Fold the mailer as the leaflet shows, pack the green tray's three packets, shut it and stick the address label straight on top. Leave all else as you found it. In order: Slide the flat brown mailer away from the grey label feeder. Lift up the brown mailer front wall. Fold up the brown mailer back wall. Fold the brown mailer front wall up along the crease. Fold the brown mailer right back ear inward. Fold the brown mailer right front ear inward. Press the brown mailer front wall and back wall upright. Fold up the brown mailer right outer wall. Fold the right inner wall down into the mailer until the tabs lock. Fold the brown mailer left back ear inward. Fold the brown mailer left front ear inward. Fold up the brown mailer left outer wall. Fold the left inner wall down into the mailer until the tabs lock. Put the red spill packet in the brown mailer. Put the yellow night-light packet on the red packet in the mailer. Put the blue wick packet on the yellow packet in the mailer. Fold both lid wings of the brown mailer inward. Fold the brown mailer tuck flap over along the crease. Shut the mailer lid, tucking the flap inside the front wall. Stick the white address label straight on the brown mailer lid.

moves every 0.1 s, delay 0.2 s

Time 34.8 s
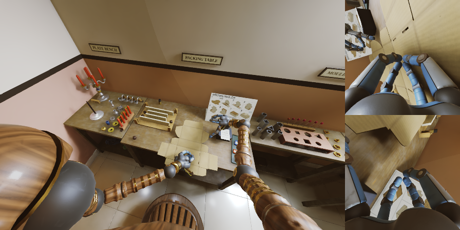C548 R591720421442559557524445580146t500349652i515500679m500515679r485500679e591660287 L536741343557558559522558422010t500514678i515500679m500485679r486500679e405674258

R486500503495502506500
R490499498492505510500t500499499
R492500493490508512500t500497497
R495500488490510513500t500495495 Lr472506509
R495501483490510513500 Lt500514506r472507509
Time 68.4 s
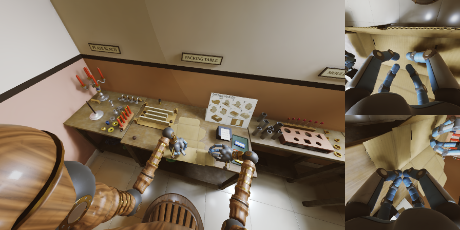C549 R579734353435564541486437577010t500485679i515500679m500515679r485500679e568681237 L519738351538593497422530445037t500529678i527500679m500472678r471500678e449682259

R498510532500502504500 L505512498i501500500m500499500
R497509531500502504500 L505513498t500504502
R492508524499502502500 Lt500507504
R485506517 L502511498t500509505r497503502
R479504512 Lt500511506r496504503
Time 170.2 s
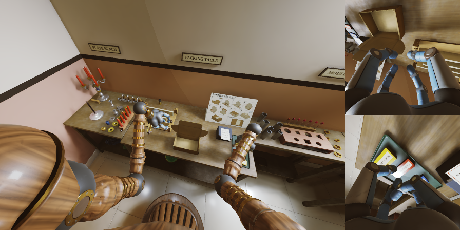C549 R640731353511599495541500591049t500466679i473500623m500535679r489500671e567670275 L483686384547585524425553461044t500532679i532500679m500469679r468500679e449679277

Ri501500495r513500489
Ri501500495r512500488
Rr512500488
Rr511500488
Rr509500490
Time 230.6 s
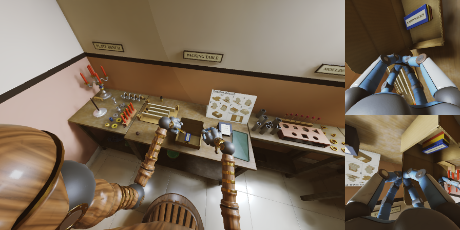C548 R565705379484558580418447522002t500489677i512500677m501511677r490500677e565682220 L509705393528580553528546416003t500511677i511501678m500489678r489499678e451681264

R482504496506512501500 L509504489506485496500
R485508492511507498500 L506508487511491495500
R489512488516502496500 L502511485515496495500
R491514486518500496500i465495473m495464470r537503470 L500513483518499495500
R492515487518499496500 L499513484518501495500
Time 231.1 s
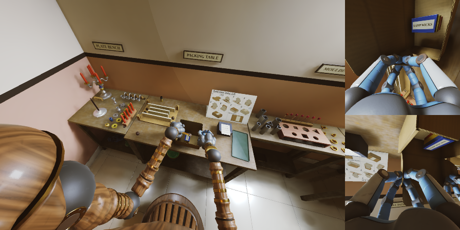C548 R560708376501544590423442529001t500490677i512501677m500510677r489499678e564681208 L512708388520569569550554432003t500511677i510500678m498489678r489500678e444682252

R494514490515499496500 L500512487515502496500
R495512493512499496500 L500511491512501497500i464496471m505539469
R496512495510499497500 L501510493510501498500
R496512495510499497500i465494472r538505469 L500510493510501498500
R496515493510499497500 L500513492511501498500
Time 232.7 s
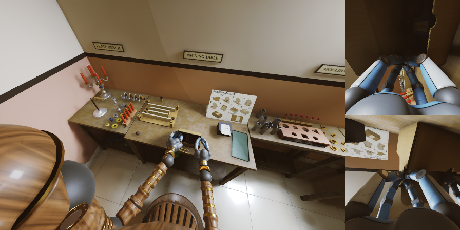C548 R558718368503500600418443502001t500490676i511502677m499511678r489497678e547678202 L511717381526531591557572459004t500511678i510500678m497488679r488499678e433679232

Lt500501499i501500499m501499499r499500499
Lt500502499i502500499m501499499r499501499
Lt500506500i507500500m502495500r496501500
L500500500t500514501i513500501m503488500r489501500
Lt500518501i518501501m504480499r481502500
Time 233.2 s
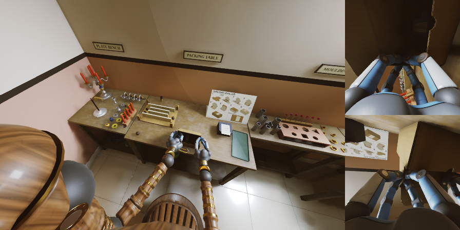C548 R557718369503500600418443502001t500490676i511503677m499511678r489497678e547678202 L511718380526531591556572459012t500515677i514499677m496484678r484499678e433679232

Lt500512501m505481499r481502500
Lt500505501m504486500
Lm501498502r498500501
Li503499501m499504501r503499501
Lm499506501
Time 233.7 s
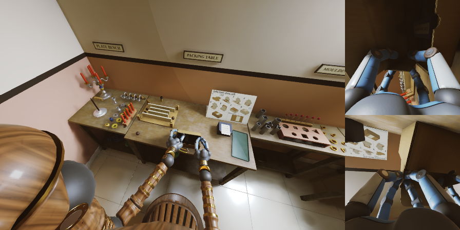C548 R557718369502500600417444502001t500491676i511503677m499511678r489498678e548678202 L511718381526531591556572459050t500532679i530501678m501462678r464501678e434679232

Lr503500500
hold
Li503499501
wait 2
L498499499
Rt500524483i464496470m501463470 L496498497
L495496491
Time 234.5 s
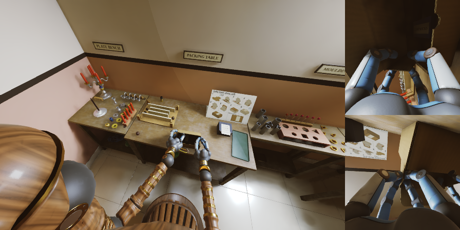C548 R557718369502500600417444502001t500491676i511503677m499511678r489498678e548678202 L511718381526531591556572459045t500532679i532500679m500468679r468500679e433679232

L494495486i501499501
L492493481i499500500
L491492478
L491492476
L492492478
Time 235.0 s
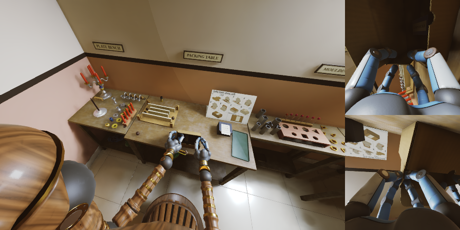C548 R557718369502500600417444502001t500491676i511503677m499511678r489498678e548678202 L507715374526532591556572459045t500532679i533500680m500468679r468500679e429677224

L495495487
hold
hold
Lt500490501i493500501m500493499r507500501
L500499499t500489501m500492499
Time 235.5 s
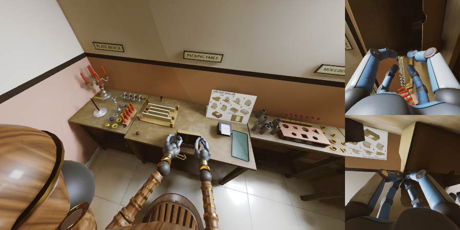C548 R557718369502500600417444502001t500491676i511503677m499511678r489498678e548678202 L505713367526531591556572459045t500532679i533500679m500468679r468500679e427675219

Lt500488499i493500500m500491500r507500500
Li493500500m500489501r507500500
Ri464495470 Li493500500m500488501r507500500
Li493500500m500488501r507500500
Li493500499m500488500r507500499
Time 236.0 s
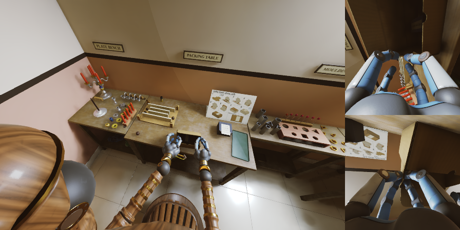C548 R557718369502500600417444502001t500491676i511503677m499511678r489498678e548678202 L505713367526531591556572459043t500518679i524500681m500456679r477500680e427675219

Li493500499m500488500r507500499
Li492500499m500487500r507500499
Lm500487500
Lm500489499
Lr502500500
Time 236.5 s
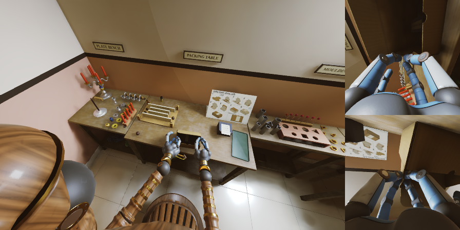C548 R557718369502500600417444502001t500491676i511503677m499511678r489498678e548678202 L505713367526531591556572459062t500518679i513500680m500437679r488500679e427675219

Lr501500500
hold
hold
L500499498
hold
hold
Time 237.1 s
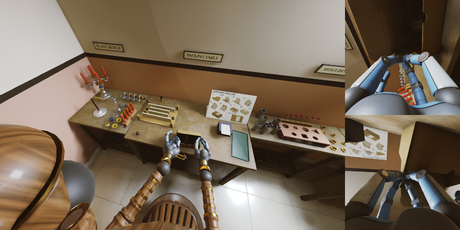C548 R557718369502500600417444502001t500491676i511503677m499511678r489498678e548678202 L505713367526531591556572459070t500518679i510500679m500428679r490500679e427675219

hold
L500500499e496500503
Le491500507
Ri463494469m501464470 Le489500508
Le489500509
Le489500509
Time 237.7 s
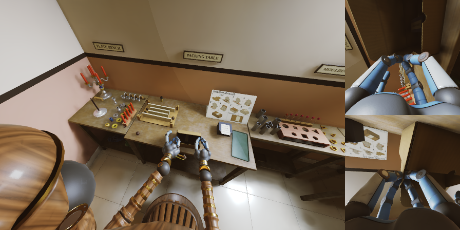C548 R557718369502500600417444502001t500491676i511502677m499511678r489498678e548678202 L505713367526531591556572459070t500518679i510500679m500428679r490500679e423675221

Le489500509
Le489500509
Le489500510
Le489500510
Le490499510
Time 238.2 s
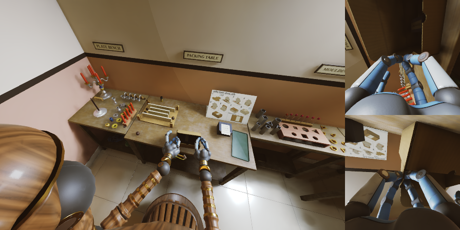C548 R557718369502500600417444502001t500491676i511502677m499511677r489498678e548678202 L505713367526531591556572459070t500518679i510500679m500428679r490500679e417675226

Le490499510
Le489499511
Le489499511
Le490499511
Le490499512
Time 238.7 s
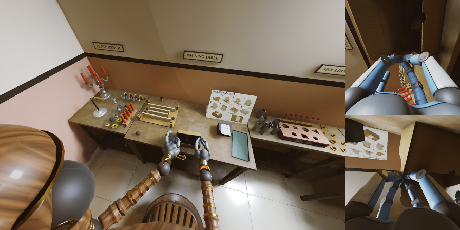C548 R557718369502500600417444502001t500490676i511502677m499511677r489498678e548678202 L505713367526531591556572459070t500518679i510500679m500428679r490500679e412675232

Le490498512
Le490498512
Le490498513
Le490498513
L502495494500502506500
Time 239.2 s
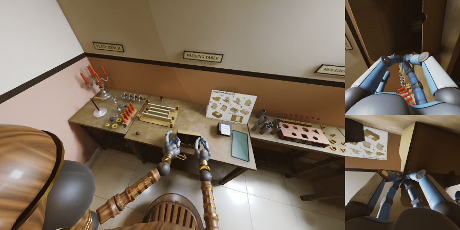C548 R557718369502500600417444502001t500490676i511502677m499511677r489498678e548678202 L505713367526531591556572459070t500518679i510500679m500428679r490500679e406674239

L504491488499504513500
L505490485498505516500e492498511
L506490484497505517500e493499513
L506490484497505517500
L505490485497505517500
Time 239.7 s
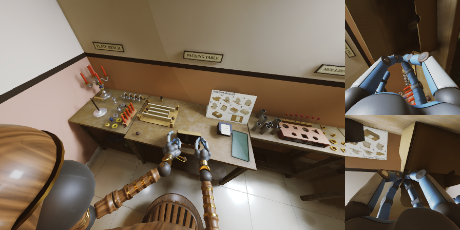C548 R557718369502500600417444502001t500490676i511502677m499511677r489498678e548678202 L506710362525538589539580454070t500518679i510500679m500428679r490500679e401672244

L505489485497505517500
L507489485497505517500
L508488487496505516500
L510485488493504515500
L512482492490503513500
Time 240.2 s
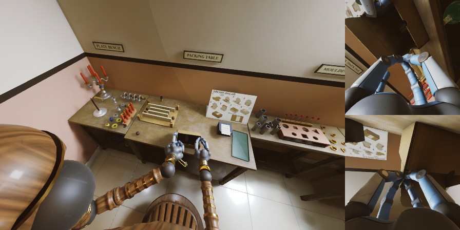C548 R557718369502500600417444502001t500490676i511502677m499511677r489498678e548678202 L509705353519552583506584446070t500518679i510500679m500428679r490500679e404674249

Rt501524482i463493469m501464471 L515480496487503511500
L517478500485502508500
L518477504483500505500
L518477506482499503500
L517478507483499503500
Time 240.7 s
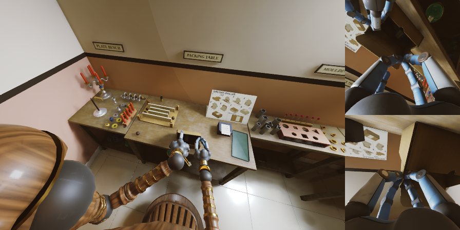C548 R557718369502500600417444502001t500490676i511502677m499511677r489498678e548678202 L517695351512572568487569429070t500518679i510500679m500428679r490500679e427681254

L516481508483499504500
L515484510483499504500
L512489512484499503500
L508492514487499503500e556488515
L506494514489500503500e558485507
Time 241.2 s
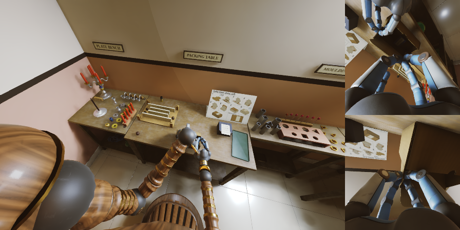C548 R557718369502500600417444502001t500490676i511502677m499511677r489498678e548678202 L525686355508591541484541410070t500518679i510500679m500428679r490500679e464680264

L506493515491500502500e563481497
L504496512493499501500e566476488
L503502503492499502500e559475484
L503504501493500503500e543479493
L502501506494500503500e532481505
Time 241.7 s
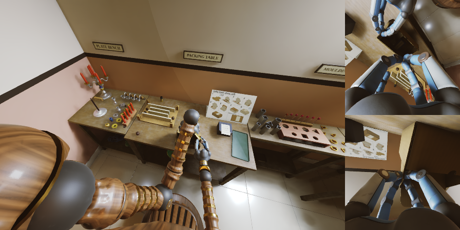C548 R557718368502500600417444502001t500490676i511502677m499511677r489498678e548678202 L528684361505597522483522404070t500518679i510500679m500428679r490500679e497669262

L501499511492499502500e538475512
L503499513490499502500e546466515
L505500514489500503500e544462520
L505502514489500503500e535464524
L504506513489500503500e526469525
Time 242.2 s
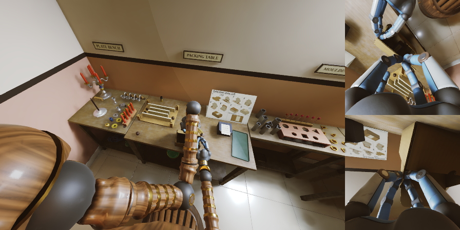C548 R557718368502500600417444502001t500490676i511502677m499511677r489498678e548678202 L530685365502600504483504402070t500518679i510500679m500428679r490500679e519653269

L502510507493500502500e517479514
L499513500e511489499
Ri463492469m501465472 L499509496e505496494
hold
Lt500499500
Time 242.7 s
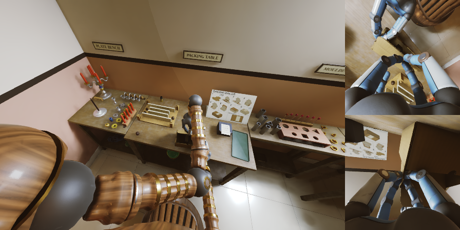C548 R557718368502500600417444502001t500490676i511502677m499511677r489498678e547678201 L531690368499599490483490402071t500518679i510500679m500428679r490500679e528643274

Lt500499501
L499501500501500499500t500499501
L498503496507500498500e500504482
L497506491514500497500e499509461
L497508488518500497500t500497498e490518452
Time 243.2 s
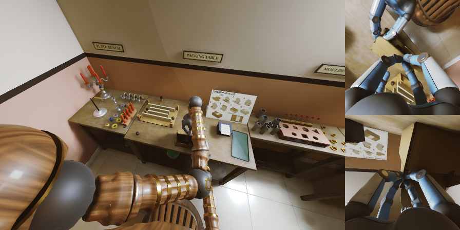C548 R557718368502500600417444502001t500490676i511502677m499511677r489498678e547678202 L531691368499600492483492402071t500518680i510500679m500428679r490500679e528644271

L497509489519500497500t500497497e479525452
L496510490518500497500t500499498
L496509491517500497500t500502499i499501499
L497506494512500498500t500504501i499503499
Lt500505503i499504498r500502500
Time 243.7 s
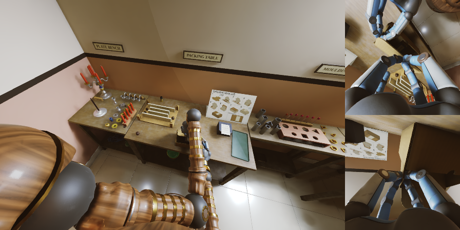C548 R557718369502501600418443502001t500490676i511502677m499511677r489498678e547678202 L531695364504597523483524404068t500515677i510499679m500428679r491499679e517656246

Lt500505505i499505499r499502500
Lt500502504r498502501
Li500503501
hold
Le496504502
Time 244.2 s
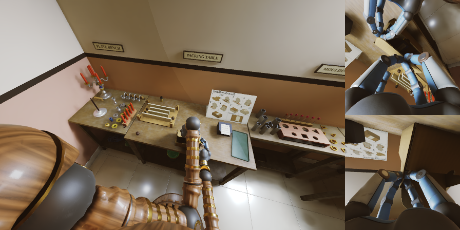C548 R557718369502501600418443502001t500490676i511502677m499511677r489498678e548678202 L531695363505595530483531406073t500520681i509501678m500428679r490500679e515658243

Le486512507
Le477518511
L498501501e473519513
Le473518514
L498501500500500499500t500497496i501498500r501499499e473517514
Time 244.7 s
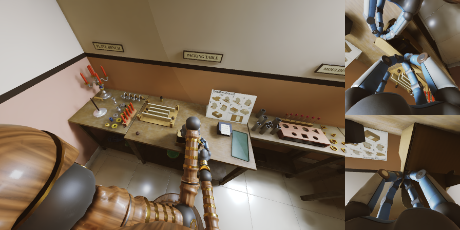C548 R557718369502501600418443502001t500490676i511502677m499511677r489498678e548678202 L531695363505595530483531406072t500520682i509502678m500428679r490501679e507664246

Lt500495494i502496501r502498499e474516514
Rt501525482i463492468m501466473 Lt500496494i503495501r502498499e475514515
Lt500494494i504497502e476512515
Lt500496498i504501503r500502501e477510514
Lt500498502i503505502r498504502e479509514
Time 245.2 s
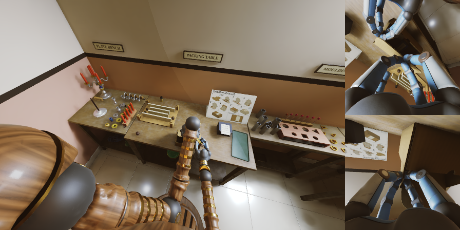C548 R557718369502501600418443502001t500490676i511502677m499511677r489498678e548678202 L530695363505595530484531406069t500516676i510497679m500428679r492498678e493671253

hold
Lt500504504i499504499r498502500e493503504
Lt500506505i497505498r498502500
Lt500508505i495506496r499502499
Lt500508505i497503498r500501500
